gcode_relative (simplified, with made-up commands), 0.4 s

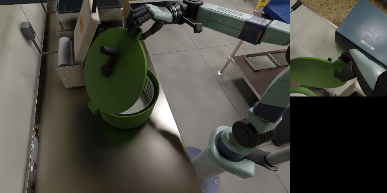R 567 2 419, 51 63 -59, 36 46 81, 23, tips 16 32 123, 21 69 125, 4 70 125, -13 77 121, -28 70 109. Camera 371 454 776, 17 -54 -82, -92 -39 7

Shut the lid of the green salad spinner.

G91 G1 X-27.4 Y-52.0 Z-63.8 A-2.3 B1.9 C-0.2 S35.6
M100 (thumb) -1.2 -11.5 2.2
M100 (index) -0.5 4.8 1.2
M100 (middle) 0.1 4.3 0.6
M100 (ring) 0.0 -4.9 0.1
M100 (little) 0.9 6.4 0.0
